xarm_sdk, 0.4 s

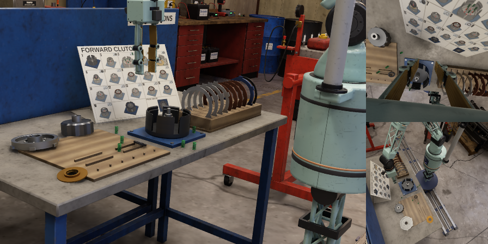R 678 211 210, -6 -2 -100, 0 -100 2, 59. Camera -522 1673 535, 55 -79 -27, -81 -59 8
arm.set_servo_cartesian([678.0, 210.5, 210.4, 178.8, 3.6, -0.2])
arm.set_gripper_position(285)

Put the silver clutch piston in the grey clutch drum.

arm.set_servo_cartesian([689.3, 314.4, 195.9, 180.2, 4.4, -0.1])
